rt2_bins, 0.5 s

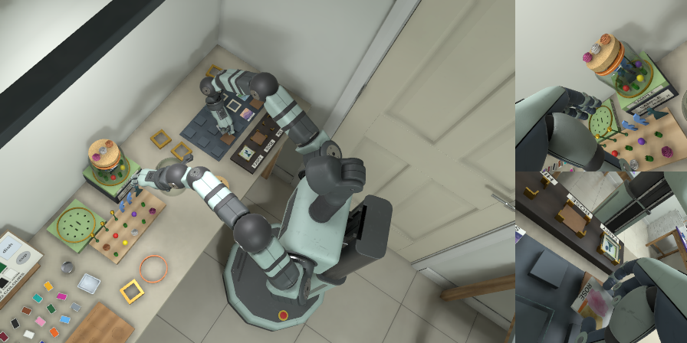R 437 -353 44, 0 0 -100, -80 60 0, 26, tips 13 13 91, 13 66 92, 5 38 54, -8 35 48. L 561 36 267, 0 0 -100, -100 0 0, 81, tips 13 10 103, 18 -89 104, 3 -89 105, -11 -90 102. Base. Camera 278 449 1526, -1 -41 -91, -95 -28 14

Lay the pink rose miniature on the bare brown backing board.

0 94 124 128 128 129 54 221 128 128 128 128 128 128 128 128 128 128 128 128 128 128 128 128 128 128 0 128 128 128 128 128 128 128 128 128 128 128 128 128 128 128
